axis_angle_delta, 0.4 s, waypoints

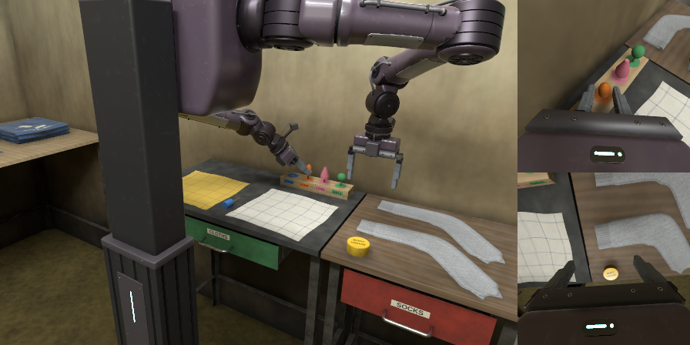R 394 -327 960, 0 0 -100, 0 -100 0, 110. L 587 -47 869, 45 -61 -66, -80 -60 0, 33. Base. Camera -558 -554 1327, 79 49 -36, 53 -85 1

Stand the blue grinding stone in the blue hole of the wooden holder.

right position: 0.0 0.0 0.0; rotation: -0.77 -0.63 -0.09 0.1
left position: -0.4 0.5 0.9; rotation: 0.22 -0.85 0.47 0.1
base: 0.0 0.0 0.0
